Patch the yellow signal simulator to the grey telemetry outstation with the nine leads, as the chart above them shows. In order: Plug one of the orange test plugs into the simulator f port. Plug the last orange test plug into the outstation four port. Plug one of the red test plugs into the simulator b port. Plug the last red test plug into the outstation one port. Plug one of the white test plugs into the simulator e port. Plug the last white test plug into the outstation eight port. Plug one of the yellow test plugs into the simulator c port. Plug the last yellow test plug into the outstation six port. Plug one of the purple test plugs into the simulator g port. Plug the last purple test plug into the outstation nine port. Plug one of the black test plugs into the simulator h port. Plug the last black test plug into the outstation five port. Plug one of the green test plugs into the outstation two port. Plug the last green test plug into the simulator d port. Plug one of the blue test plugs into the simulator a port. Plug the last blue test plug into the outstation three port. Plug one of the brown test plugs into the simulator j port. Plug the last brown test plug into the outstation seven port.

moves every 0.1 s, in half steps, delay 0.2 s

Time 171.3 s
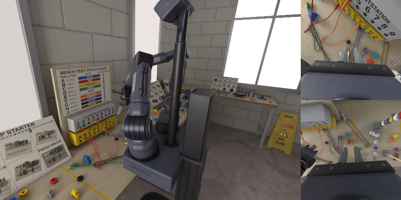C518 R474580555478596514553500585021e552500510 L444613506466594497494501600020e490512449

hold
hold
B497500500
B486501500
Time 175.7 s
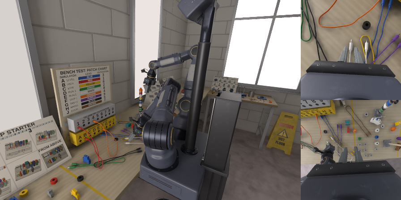C518 R495580539478596514553500585021e574500495 L465661491443582495491500600020e533552459

L488520498
L489514495
L492510497
hold
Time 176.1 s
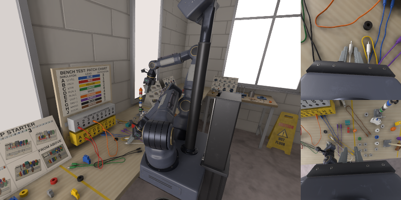C518 R495580539478596514553500585021e574500495 L462666491441581495492500600020e533557461

hold
L500500498
hold
L500500498500500500480
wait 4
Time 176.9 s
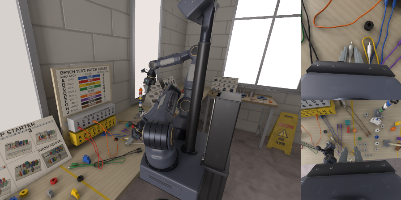C518 R495580539478596514553500585021e574500495 L462667491442581495492500600020e532558461

hold
L499496496
L499476496
L502450498
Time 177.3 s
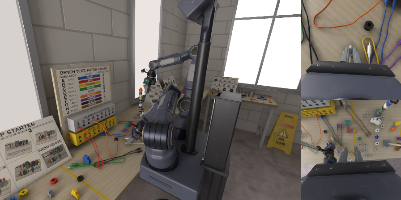C518 R495580539478596514553500585021e574500495 L462666491442581495492500600011e532557461

L504426497
L504408499500498502500
L504398497
L506398497500498500500
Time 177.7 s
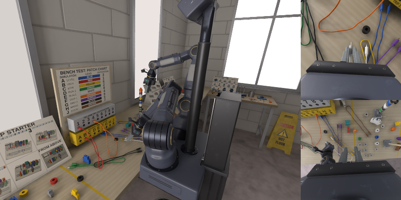C518 R495580539478596514553500585021e574500495 L462654491441581495492500600011e533546456

L510398497500496500500
L512400496500494500500
L512400498
L512398498498496500500
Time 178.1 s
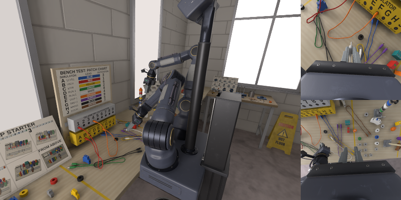C518 R495580539478596514553500585021e574500495 L464629491442581494489499599011e534530447

L514398498498494500500
R499500494 L513400492500494500500
R487512481500500498500 L515410476501494496500
R474526467497502496500 L519420457503492492500
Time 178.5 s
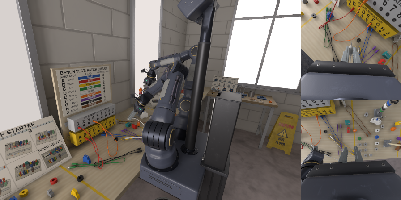C518 R495580539478596514553500585021e574500495 L467607490442581492486500599011e534519436

R460542453495504495500 L521446431502492484500
R452554442495504493500 L523478410503492479500
R447558434495504493500 L522494404505492477500
R447558434495504493500 L522500404503492477500
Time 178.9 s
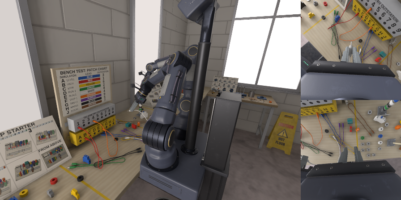C518 R488587532481598512554500584021e565501499 L471595479450586491481500598011e530507420

R447558436495504493500 L519502417504494481500
R445558437495504493500 L516500433504494485500
R447558436495502493500 L512500450502494488500
R450562440495502495500 L510500466501496492500
